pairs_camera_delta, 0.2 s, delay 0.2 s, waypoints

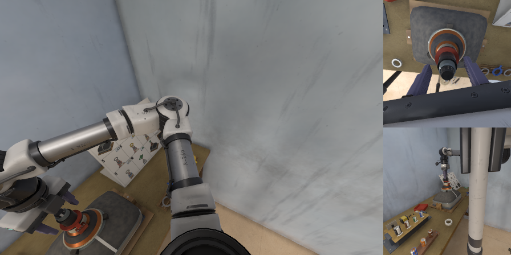R -363 250 396, -1 75 66, 13 -65 75, 63. Base. Head 13 41. Camera 728, 0 -75 -66

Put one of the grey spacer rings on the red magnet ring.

position x=+16 y=-42 z=-25 rotation rx=+0.3 ry=-3.1 rz=-2.9 grip=+4 | base forward=+1 left=+0 turn_left=+0.0 | head pan=+0.1 tilt=+0.0
